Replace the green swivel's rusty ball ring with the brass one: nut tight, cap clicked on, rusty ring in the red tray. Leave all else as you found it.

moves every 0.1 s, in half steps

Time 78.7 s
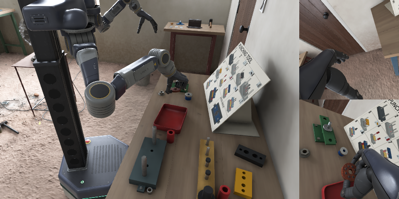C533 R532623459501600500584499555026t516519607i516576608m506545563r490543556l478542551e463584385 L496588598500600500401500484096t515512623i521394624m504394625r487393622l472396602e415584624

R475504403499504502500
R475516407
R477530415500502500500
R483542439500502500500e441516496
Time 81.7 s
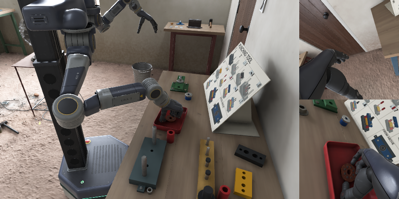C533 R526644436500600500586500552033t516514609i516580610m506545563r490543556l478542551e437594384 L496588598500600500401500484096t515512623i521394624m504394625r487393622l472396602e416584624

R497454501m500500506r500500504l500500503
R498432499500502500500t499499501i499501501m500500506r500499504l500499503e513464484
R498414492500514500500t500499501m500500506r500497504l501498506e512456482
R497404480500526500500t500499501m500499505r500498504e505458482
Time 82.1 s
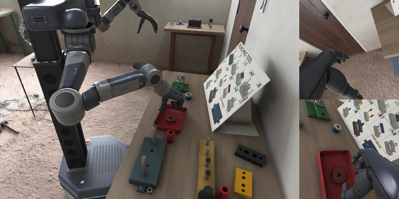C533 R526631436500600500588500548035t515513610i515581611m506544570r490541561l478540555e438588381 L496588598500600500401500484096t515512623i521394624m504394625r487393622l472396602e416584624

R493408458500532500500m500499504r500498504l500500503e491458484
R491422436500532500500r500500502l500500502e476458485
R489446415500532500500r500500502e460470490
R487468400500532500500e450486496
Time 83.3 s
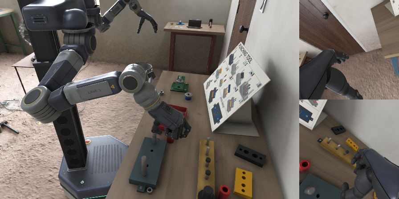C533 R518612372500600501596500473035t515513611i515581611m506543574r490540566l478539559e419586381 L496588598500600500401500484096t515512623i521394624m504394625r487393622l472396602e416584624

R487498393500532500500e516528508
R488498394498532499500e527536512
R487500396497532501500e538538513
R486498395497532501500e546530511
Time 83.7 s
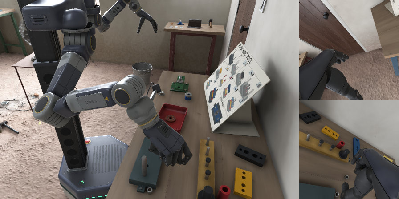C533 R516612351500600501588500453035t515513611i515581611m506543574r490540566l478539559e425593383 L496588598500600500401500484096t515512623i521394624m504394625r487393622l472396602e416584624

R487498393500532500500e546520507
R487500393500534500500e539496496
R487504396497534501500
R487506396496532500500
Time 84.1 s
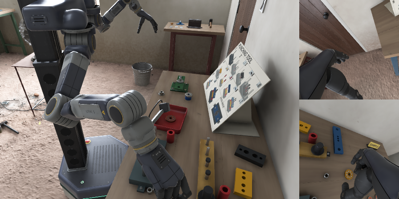C533 R513613328500600501574501432035t515513611i515581611m506543574r490540566l478539559e433593383 L496588598500600500401500484096t515512623i521394624m504394625r487393622l472396602e416584624

R489524401498530499500
R491546411498528499500
R495570434496518500500
R496586457e514512508
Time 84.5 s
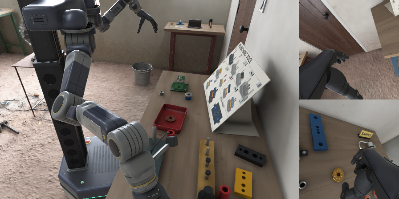C533 R511626308500600501559501419035t515513611i515581611m506543574r490540566l478539559e440590382 L496588598500600500401500484096t515512623i521394624m504394625r487393622l472396602e416584624

R498584478e509516509
R499566493
R500536500
R499510502
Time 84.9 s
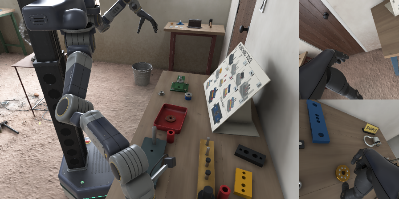C533 R510638306500600500559501419035t515513611i515581611m506543574r490540566l478539559e441593383 L496588598500600500401500484096t515512623i521394624m504394625r487393622l472396602e416584624

hold
hold
hold
hold
R504516497
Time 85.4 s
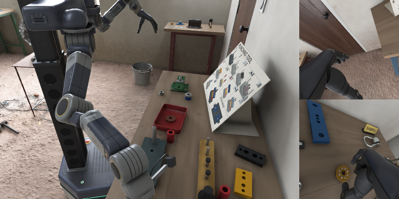C533 R511638306500600500559500419035t515513611i515581611m506543574r490540566l478539559e441593383 L496588598500600500401500484096t515512623i521394624m504394625r487393622l472396602e416584624

R509534496t501503496i501496496
R508536498t500503500i501496500r500500499
R501530498t500502497i500498497r500501500
R497522501t500503499i501496498r500500499
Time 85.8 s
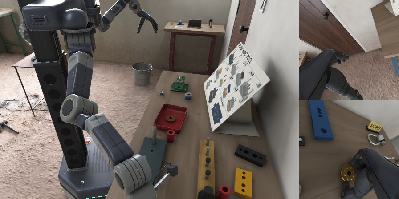C533 R512646305500600500559500419030t516516608i516578609m506543574r490540566l478539559e445594384 L496588598500600500401500484096t515512623i521394624m504394625r487393622l472396602e416584624

R497514501t500504499i501495498m500500497r500500497l501500498
R497508501t500505500i500496499
Rt500505499i500496499m500500497r500500497l501500497
Rt501504499i500497499m500500497r500500497
Rm500500497r500500497l500500498
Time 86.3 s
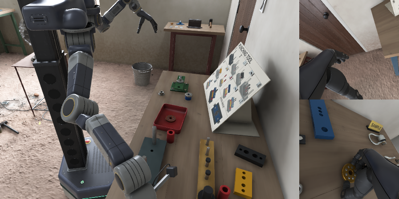C533 R512647305500600500559500419027t515517607i516575607m506543570r490540562l479539556e445594385 L496588598500600500401500484096t515512623i521394624m504394625r487393622l472396602e416584624

Rt501508499i501493498m500500497r500501498l500500498
Rt501508499i501492498m500500497r500501498l500501498
Rt501510498i501490498m500501498
Rt501511498m500501498r499501498l500501498
Rt501511498i501489497m500501498
Rt501512498i502488497r500501498
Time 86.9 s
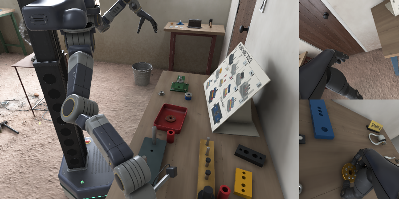C533 R512647305500600500559500419027t516518606i516575607m506545565r490541558l478541553e445594385 L496588598500600500401500484096t515512623i521394624m504394625r487393622l472396602e416584624

R497504501l500501499
R497498501
R497488501m500500499r499501499l500501499
R498470499
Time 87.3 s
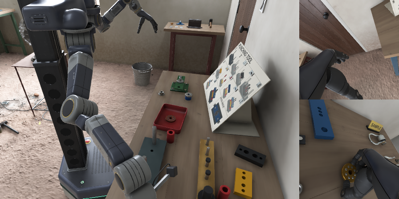C533 R512646305500600500559500419027t516518607i517575608m506545564r490542557l478542551e445595385 L496588598500600500401500484096t515512623i521394624m504394625r487393622l472396602e416584624

R498454499
R497448501
R496454503
R499470502
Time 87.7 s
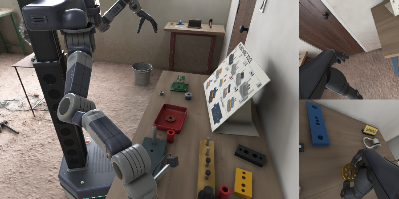C533 R512636305500600500559500419027t516518607i517575608m506545563r489542556l478542551e443592383 L496588598500600500401500484096t515512623i521394624m504394625r487393622l472396602e416584624

hold
hold
R497498501
R497490501
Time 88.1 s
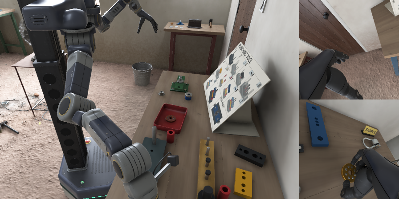C533 R512636305500600500559500419027t516518607i517575608m506545563r489542556l478542551e443592383 L496588598500600500401500484096t515512623i521394624m504394625r487393622l472396602e416584624

R497458505501494498500
R498424512501490498500e487476486
R502410530500488500500e481476485
R507412551500488500500e478486490
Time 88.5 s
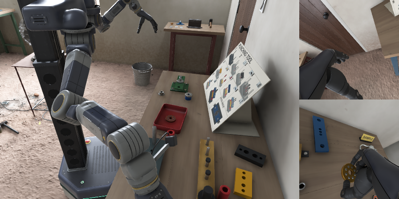C533 R513623308500600500564500423027t516518607i517575608m506545563r489542556l478542551e440588381 L496588598500600500401500484096t515512623i521394624m504394625r487393622l472396602e416584624

R510432575500488500500
R512454592500488500500
R514476602502488501500
R514490605502488501500
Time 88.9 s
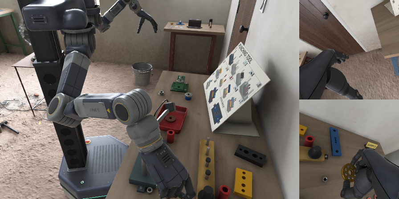C533 R516612330500600499572499430027t516518607i517575608m506545563r489542556l478542551e435592382 L496588598500600500401500484096t515512623i521394624m504394625r487393622l472396602e416584624

R515498608502488501500e485530515
R513500607502488501500e488526514
R513500607503488499500e496526516
R515500608503488499500e502524517
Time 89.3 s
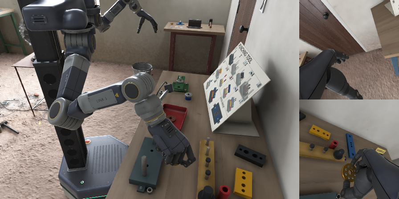C533 R520612353500600500578500437027t516518607i517575608m506545563r489542556l478542551e433599386 L496588598500600500401500484096t515512623i521394624m504394625r487393622l472396602e416584624

R515500608502488501500e506522514
R516500606500488500500e511518513
R516498606502488501500e515516510
R514498605502488501500e520512509
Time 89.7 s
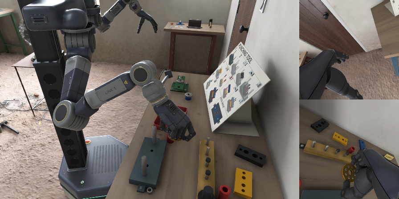C533 R524612377500600500583500444027t516518607i517575608m506545563r489542556l478542551e435603389 L496588598500600500401500484096t515512623i521394624m504394625r487393622l472396602e416584624

R514498605500488500500e525512509
R514498605500488500500e529508509
R513498604502488501500e536504508
R514498605502488501500e541504508
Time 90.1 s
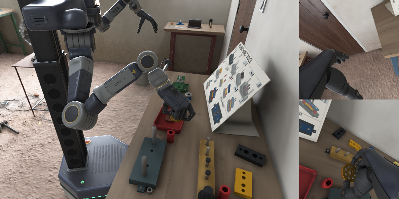C533 R527612397500600500587500451027t516518607i517575608m506545563r489542556l478542551e442605391 L496588598500600500401500484096t515512623i521394624m504394625r487393622l472396602e416584624

R515498603500488500500e547502509
R514498605500488500500e552498509
R513498604502488501500e556496514
R514498605502488501500e563494518
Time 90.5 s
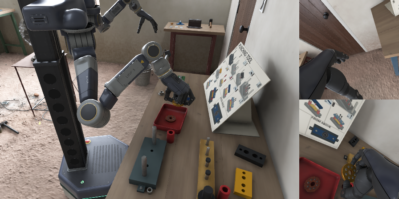C533 R531612423500600500592500460027t516518607i517575608m506545563r489542556l478542551e453604393 L496588598500600500401500484096t515512623i521394624m504394625r487393622l472396602e416584624

R515498603501488498500t502512497i501488496m500501499r500501499e565492523
R515498603501488498500e566492529
R514498605500488500500e571490533
R514498602500488500500e571486540
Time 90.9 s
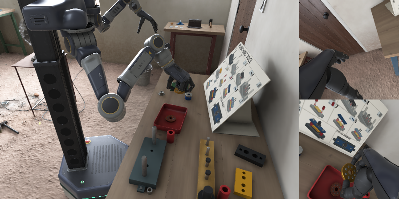C533 R535612447500600500595500469027t517518607i516575608m506546562r490543556l478542551e468602400 L496588598500600500401500484096t515512623i521394624m504394625r487393622l472396602e416584624

R514498602502488501500e569486546
R514498602502488501500e568484552
R514498605501488498500e565484557
R514498605501488498500e560482561
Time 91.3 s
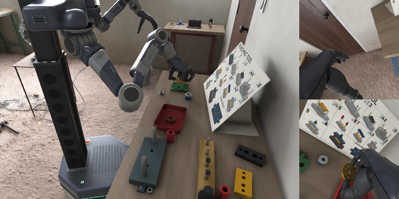C533 R539612470500600500597500478027t517518607i516575608m506546562r490543556l478542551e483599411 L496588598500600500401500484096t515512623i521394624m504394625r487393622l472396602e416584624

R514498602500488500500e556482566
R514498602500488500500e549480569
R514500602501488498500e544480571
R514504601501488498500e537482572
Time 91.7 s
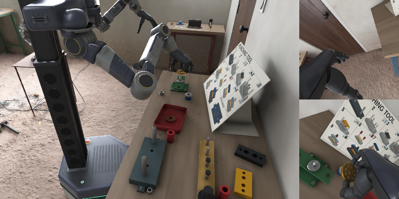C533 R542612493500600500599500487027t517518607i516575608m506546562r490543556l478542551e495594426 L496588599500600500401500484096t515512623i521394624m504394625r487393622l472396602e415584624

R514516598503488499500e528488571
R512528592503488499500e518494564
R508546566501488498500
R505554537501488498500
